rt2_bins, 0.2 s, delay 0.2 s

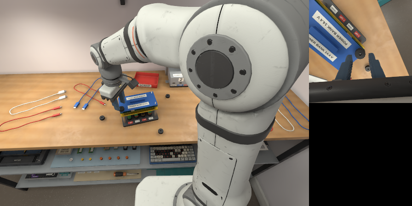R 393 287 145, 1 0 -100, -92 40 -1, 33. Base. Camera 2 149 582, 67 -1 -74, -1 -100 0

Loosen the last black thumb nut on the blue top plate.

0 128 128 120 128 128 128 179 128 128 128
